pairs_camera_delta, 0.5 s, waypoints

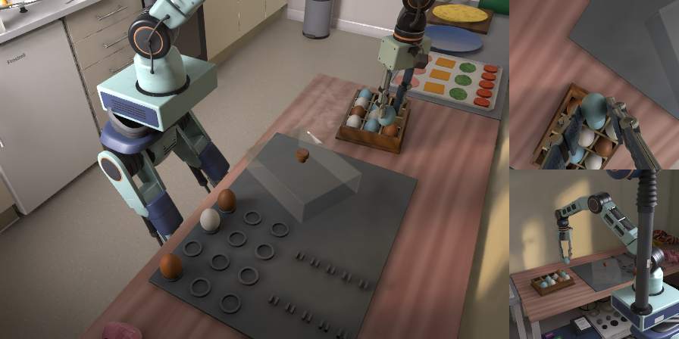R 342 -158 1022, 1 74 67, -93 25 -27, 38. Base. Camera 720, 0 -74 -67

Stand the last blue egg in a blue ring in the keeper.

position x=-1 y=+0 z=+0 grip=-2 | base forward=+1 left=+74 turn_left=+0.1
